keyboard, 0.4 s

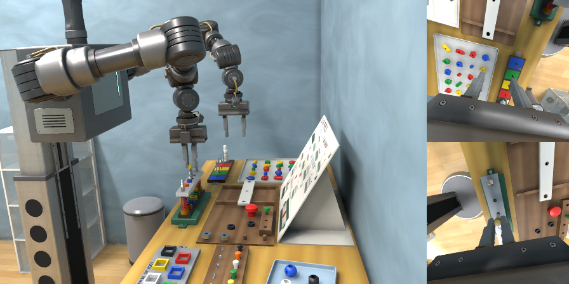R -93 357 1232, 0 100 0, 99 0 -17, 14. L 64 321 1481, 1 100 0, -98 1 18, 54. Base. Camera 502, -1 23 97, 100 6 0

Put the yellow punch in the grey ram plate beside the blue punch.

R> d1 f13 x14
